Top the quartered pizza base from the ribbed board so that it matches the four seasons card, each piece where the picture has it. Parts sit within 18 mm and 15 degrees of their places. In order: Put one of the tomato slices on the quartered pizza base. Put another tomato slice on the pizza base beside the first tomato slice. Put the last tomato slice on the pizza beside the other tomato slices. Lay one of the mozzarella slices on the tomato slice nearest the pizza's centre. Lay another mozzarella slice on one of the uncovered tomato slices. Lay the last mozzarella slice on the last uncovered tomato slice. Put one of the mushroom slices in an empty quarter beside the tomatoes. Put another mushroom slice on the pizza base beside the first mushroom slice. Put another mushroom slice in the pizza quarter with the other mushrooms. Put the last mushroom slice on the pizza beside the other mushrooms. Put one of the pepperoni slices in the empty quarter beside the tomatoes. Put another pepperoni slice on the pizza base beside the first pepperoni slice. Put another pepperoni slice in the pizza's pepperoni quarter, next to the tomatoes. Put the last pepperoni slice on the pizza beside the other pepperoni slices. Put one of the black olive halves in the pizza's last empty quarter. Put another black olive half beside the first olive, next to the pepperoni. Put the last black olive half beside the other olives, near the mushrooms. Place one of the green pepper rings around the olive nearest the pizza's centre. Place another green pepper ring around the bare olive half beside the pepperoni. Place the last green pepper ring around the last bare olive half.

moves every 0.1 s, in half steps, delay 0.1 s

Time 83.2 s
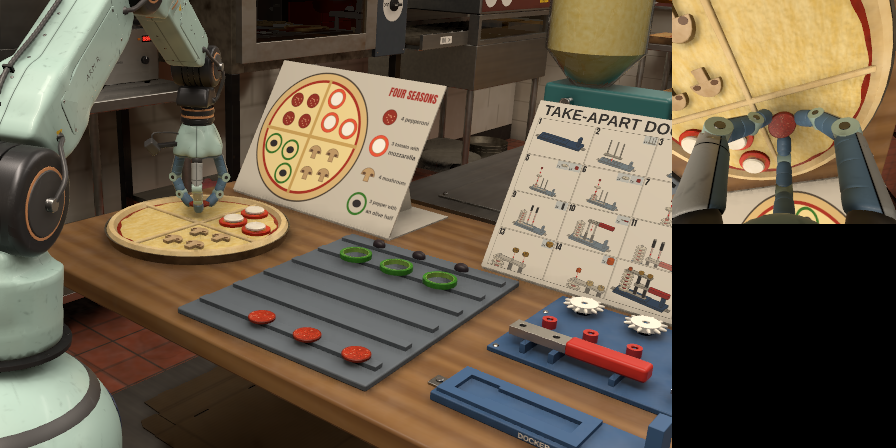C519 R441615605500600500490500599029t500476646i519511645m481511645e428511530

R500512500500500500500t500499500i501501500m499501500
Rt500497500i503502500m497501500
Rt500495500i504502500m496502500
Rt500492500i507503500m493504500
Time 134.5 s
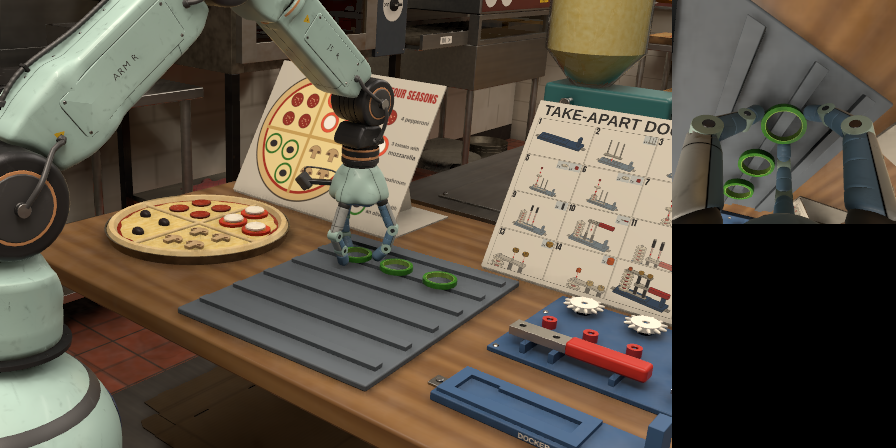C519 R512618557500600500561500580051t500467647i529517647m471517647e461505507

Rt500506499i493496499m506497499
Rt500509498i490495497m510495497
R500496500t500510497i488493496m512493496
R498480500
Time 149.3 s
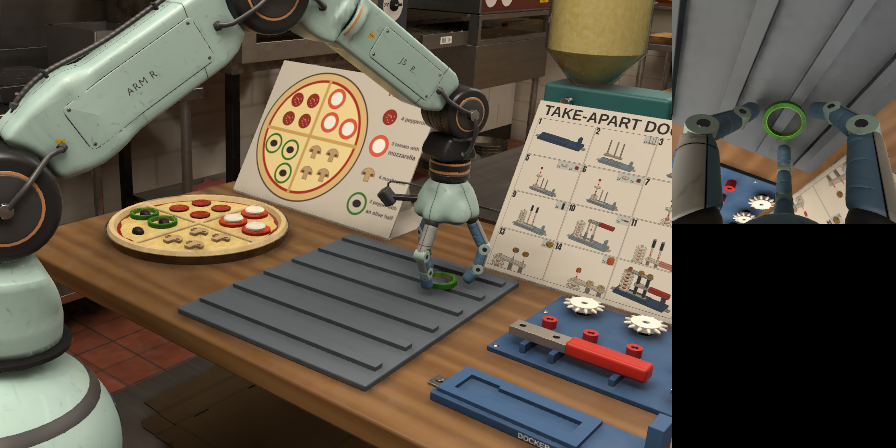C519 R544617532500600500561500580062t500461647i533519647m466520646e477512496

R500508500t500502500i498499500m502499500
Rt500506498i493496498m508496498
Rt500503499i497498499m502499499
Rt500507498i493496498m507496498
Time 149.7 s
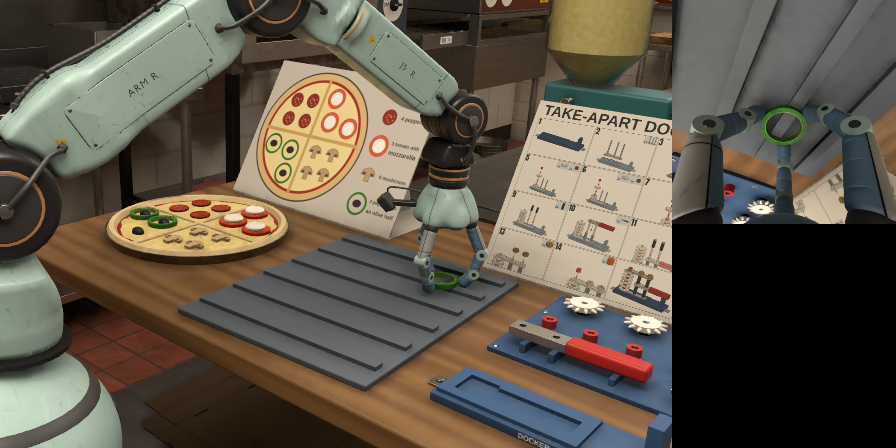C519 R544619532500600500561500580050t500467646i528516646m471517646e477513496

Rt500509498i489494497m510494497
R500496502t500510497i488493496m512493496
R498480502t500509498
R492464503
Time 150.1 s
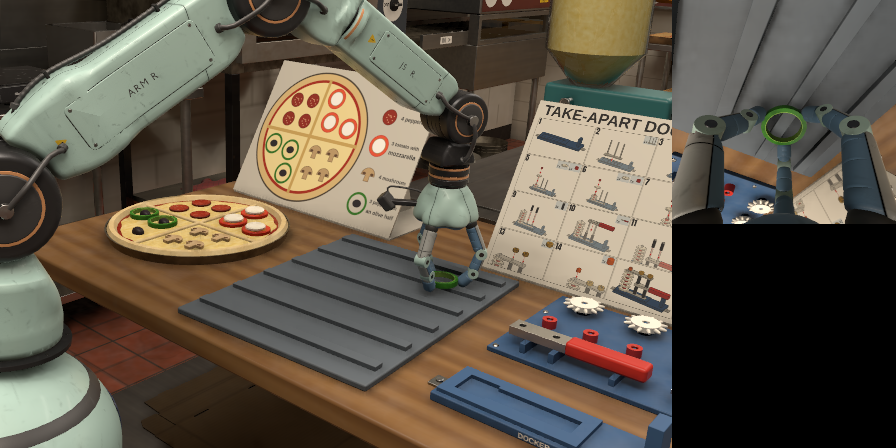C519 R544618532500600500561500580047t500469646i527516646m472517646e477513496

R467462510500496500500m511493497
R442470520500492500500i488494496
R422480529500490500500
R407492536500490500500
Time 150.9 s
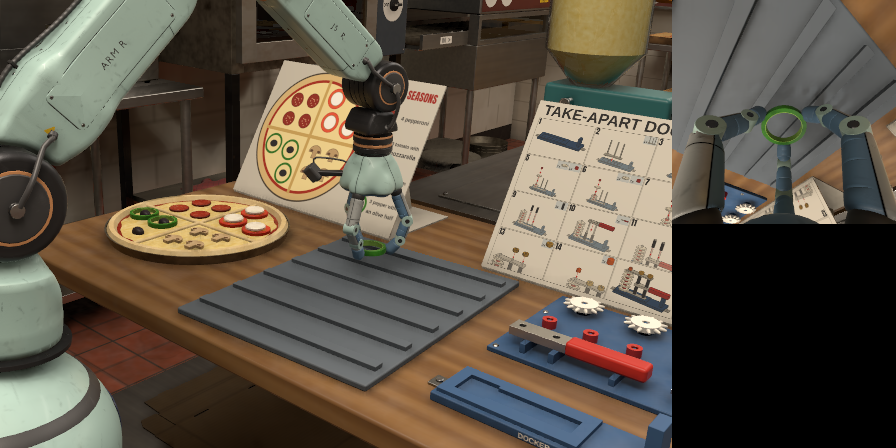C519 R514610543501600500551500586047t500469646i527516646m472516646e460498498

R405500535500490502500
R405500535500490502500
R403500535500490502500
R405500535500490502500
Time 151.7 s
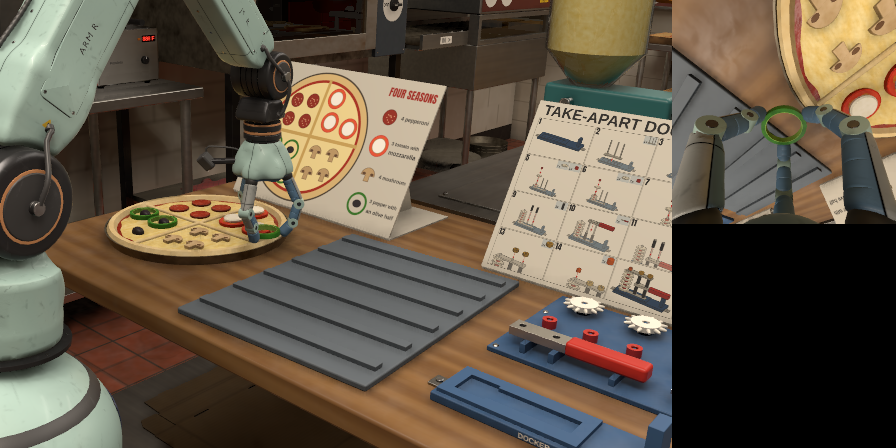C519 R471610559501600499537500593047t500469646i527516646m472516646e441490502

R405500535502490502500m512494496
R403500535502490502500
R405500535500490502500
R403500535500490502500
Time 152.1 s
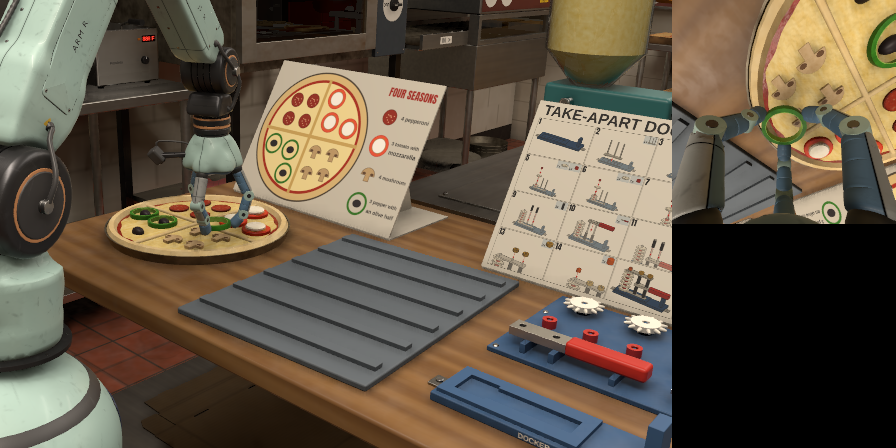C519 R450610567501600500530500595047t500469646i527516646m472517646e432489505

R405500535500492502500
R405500535500490502500
R414504532500490502500
R424510527502490502500
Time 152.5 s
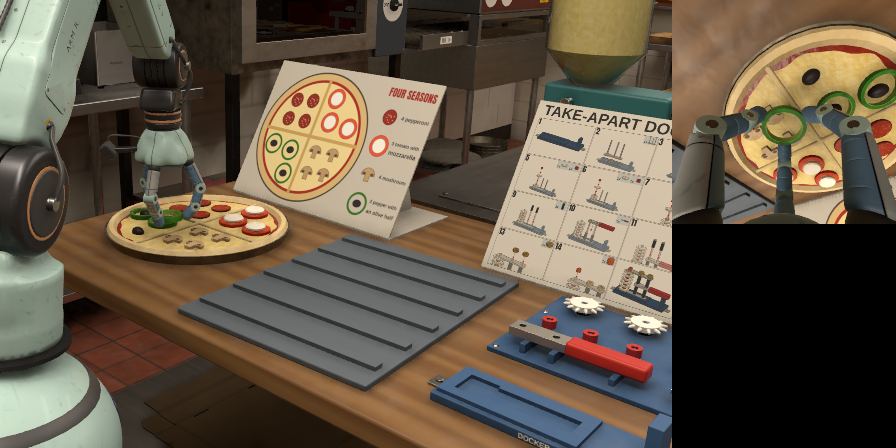C519 R430610575501600499523500597047t500469646i527516646m472517646e424490509

R444518520502490502500
R465524514500490500500
R483526507
R496524502t500507498i491496497m508495497
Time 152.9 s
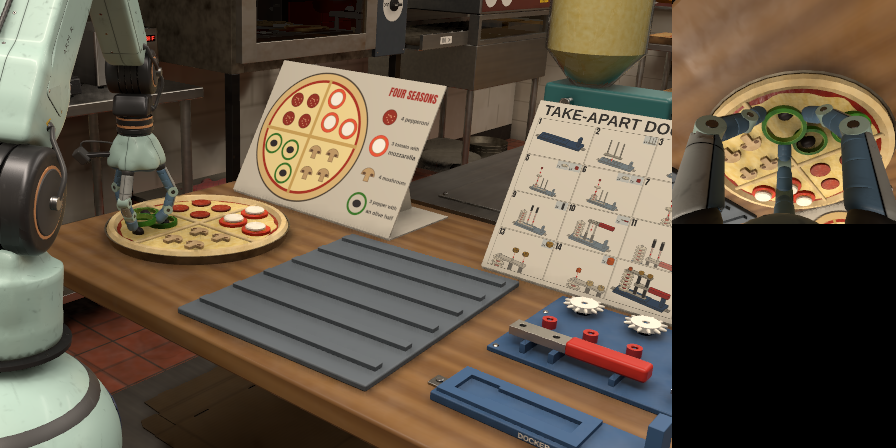C519 R419614579501600499516500599047t500469646i527516646m472517646e419493514

R500518500t500502499i497499499m503498499
R500510500t500499500i501500500m499501500
R500506500t500497500i503501500m497502500
Rt500495500i504502500m496502500
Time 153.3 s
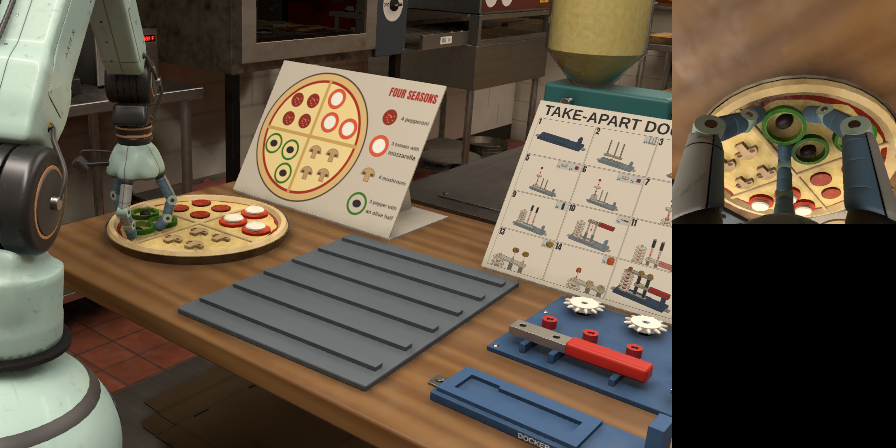C519 R418618579501600500516500599050t500468646i528516646m471518646e419494516

Rt500491500i507504500m493503500
Rt500491500i507504500m492503500
Rt500492500i507504500m493503500
R500498500t500493500m495503500
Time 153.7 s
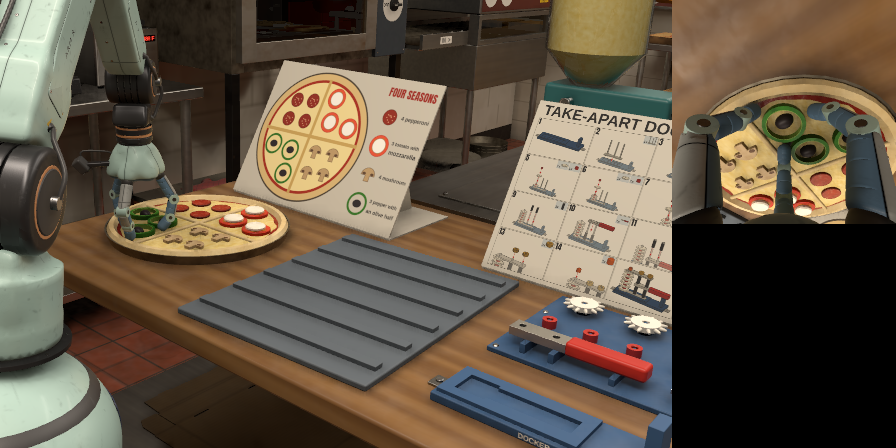C519 R419618579500600500516500599063t500462646i534520646m465520646e419494516

R500482498t500494501m496502501
R498462496t500500501i498499500m502499500
R492440493t500507499i492495499m508495499
R489426487t500510498i490494498m511494498
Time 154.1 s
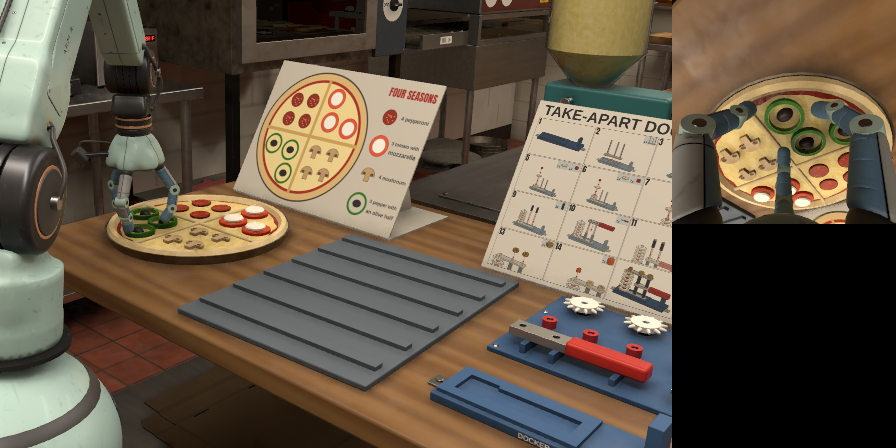C519 R418612578500600500516500599069t500458647i536521646m462522646e419493514

R480416476t500503499i496498499m505497499
R470408468t500492501i507504501m494504501
R466414464t500485502i514508502m487508502
R470426466t500487501m488507501
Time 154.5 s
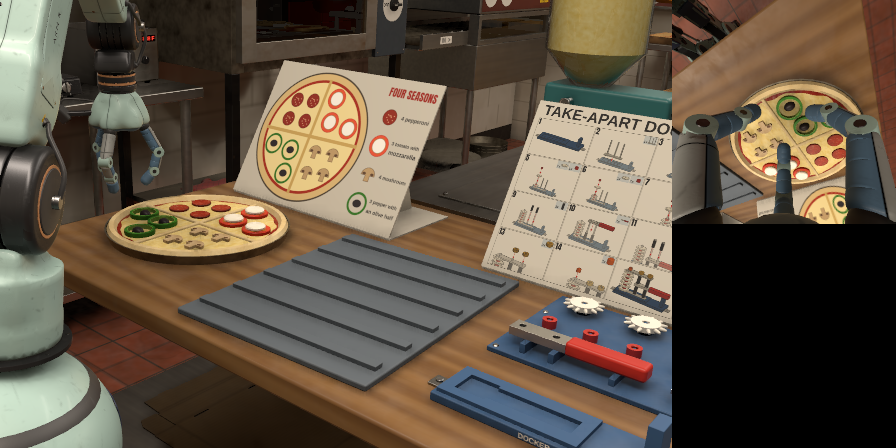C519 R413593573501600501516499599062t500460646i533519646m466519646e417484502

R478446476
R485464485
R492484493
R498496498
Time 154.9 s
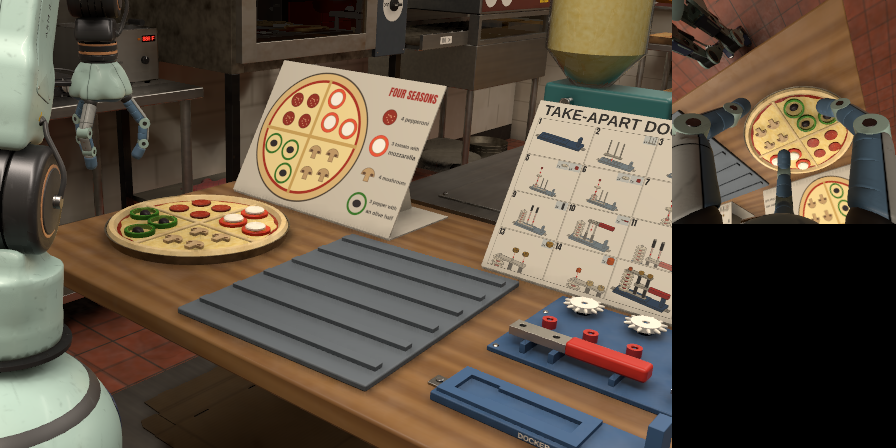C519 R409582568501600500516500599084t500450647i543525647m457525647e416479492

hold
hold
hold
hold
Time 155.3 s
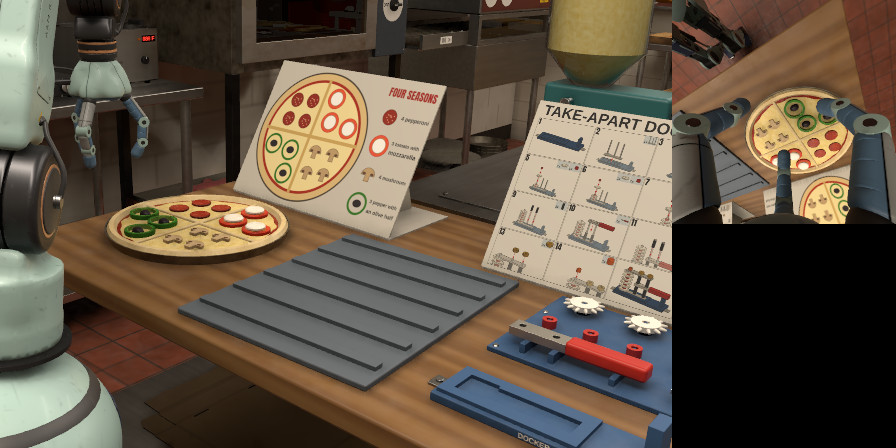C519 R409582568501600500516500599084t500449647i543525647m457525647e416479491

hold
hold
hold
hold
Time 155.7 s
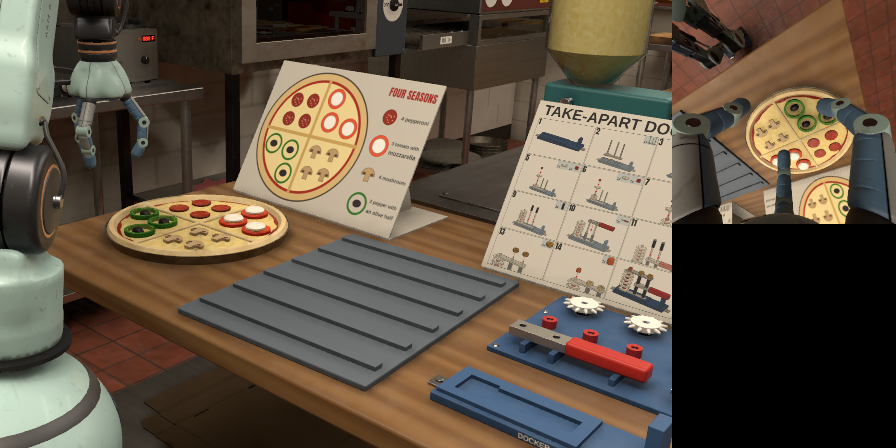C519 R409582568501600500516500599084t500449647i543525647m457525647e416479491

done
